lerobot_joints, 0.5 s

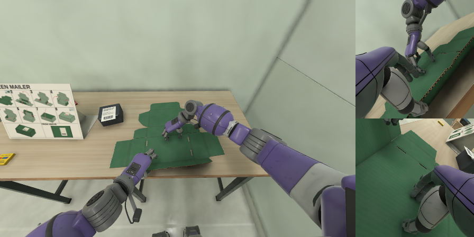R joints 54 22 -56 67 81 -67 -64, 464 -36 17, 0 0 -100, -1 100 0, 46, tips 16 15 124, 23 76 125, 6 75 124, -10 41 61. L joints -3 46 -42 133 -21 -38 47, 306 74 71, 43 -18 -88, -76 46 -46, 51, tips 15 -11 125, 24 -77 126, 6 -77 125, -10 -40 66. Torso joints 536. Base. Camera 85 -11 571, 68 -9 -73, -14 -99 0
{"right_j1.pos": 54.2, "right_j2.pos": 21.7, "right_j3.pos": -56.1, "right_j4.pos": 67.2, "right_j5.pos": 80.7, "right_j6.pos": -66.5, "right_j7.pos": -64.3, "right_grip.pos": 48, "right_thumb_x.pos": 15.7, "right_thumb_y.pos": 14.6, "right_thumb_z.pos": 123.8, "right_index_x.pos": 23.1, "right_index_y.pos": 76.1, "right_index_z.pos": 124.5, "right_middle_x.pos": 6.5, "right_middle_y.pos": 75.0, "right_middle_z.pos": 124.4, "right_ring_x.pos": -10.1, "right_ring_y.pos": 41.1, "right_ring_z.pos": 60.8, "left_j1.pos": -3.3, "left_j2.pos": 46.1, "left_j3.pos": -42.0, "left_j4.pos": 133.2, "left_j5.pos": -21.5, "left_j6.pos": -37.9, "left_j7.pos": 47.4, "left_grip.pos": 53, "left_thumb_x.pos": 14.9, "left_thumb_y.pos": -11.5, "left_thumb_z.pos": 124.8, "left_index_x.pos": 23.6, "left_index_y.pos": -77.5, "left_index_z.pos": 125.8, "left_middle_x.pos": 6.0, "left_middle_y.pos": -77.1, "left_middle_z.pos": 125.2, "left_ring_x.pos": -9.8, "left_ring_y.pos": -40.2, "left_ring_z.pos": 66.0, "t1.pos": 535.8, "forward.pos": 0.0, "left.pos": 0.0, "turn_left.pos": 0.0}

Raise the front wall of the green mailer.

{"right_j1.pos": 53.4, "right_j2.pos": 21.3, "right_j3.pos": -56.1, "right_j4.pos": 65.6, "right_j5.pos": 80.9, "right_j6.pos": -65.7, "right_j7.pos": -66.1, "right_grip.pos": 32, "right_thumb_x.pos": 14.8, "right_thumb_y.pos": 20.6, "right_thumb_z.pos": 123.9, "right_index_x.pos": 23.1, "right_index_y.pos": 75.0, "right_index_z.pos": 124.7, "right_middle_x.pos": 6.5, "right_middle_y.pos": 74.8, "right_middle_z.pos": 125.4, "right_ring_x.pos": -10.1, "right_ring_y.pos": 41.1, "right_ring_z.pos": 59.8, "left_j1.pos": 18.5, "left_j2.pos": 46.8, "left_j3.pos": -47.8, "left_j4.pos": 127.0, "left_j5.pos": 2.8, "left_j6.pos": -44.7, "left_j7.pos": 41.8, "left_grip.pos": 32, "left_thumb_x.pos": 13.6, "left_thumb_y.pos": -24.6, "left_thumb_z.pos": 123.5, "left_index_x.pos": 23.5, "left_index_y.pos": -77.3, "left_index_z.pos": 125.7, "left_middle_x.pos": 6.0, "left_middle_y.pos": -76.9, "left_middle_z.pos": 125.3, "left_ring_x.pos": -9.8, "left_ring_y.pos": -39.5, "left_ring_z.pos": 66.1, "t1.pos": 534.6, "forward.pos": 0.0, "left.pos": 0.0, "turn_left.pos": 0.0}
